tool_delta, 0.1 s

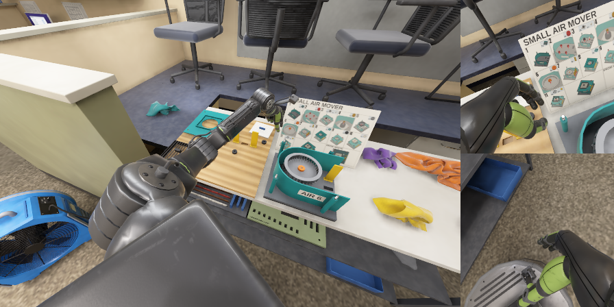R 259 924 -204, -32 69 64, 83 53 -15, 96, tips 15 -12 123, 21 106 124, 4 106 125, -13 107 122, -28 104 102. L 231 457 605, 32 94 -11, -34 0 -94, 22, tips 15 -28 124, 24 -65 125, 6 -65 125, -10 -40 66, -21 -39 60. Base. Head 50 47. Camera 1424, 0 73 69, 100 0 0

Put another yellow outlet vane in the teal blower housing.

R500500500500500500500t500500500i500500500m500500500r500500500l500500500 L455487480499500502499t500500500i500500500m500500500r500500500l500500500 B500500500
